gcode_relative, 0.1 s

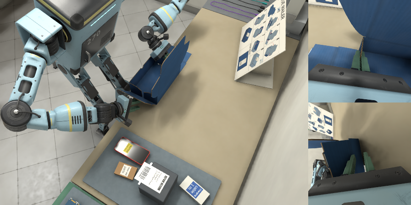R 429 -165 56, 23 80 -55, 5 -58 -82, 25. L 434 146 48, 81 -1 -59, 0 -100 1, 2. Base. Camera 865 -653 1072, -31 44 -84, 83 55 -2

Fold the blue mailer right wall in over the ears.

T1 G91 G1 X0.3 Y5.3 Z0.4 A-1.4 B-0.5 C0.4 S42.4
T2 G91 G1 X0.0 Y0.0 Z0.0 A0.0 B0.0 C0.0 S0.0
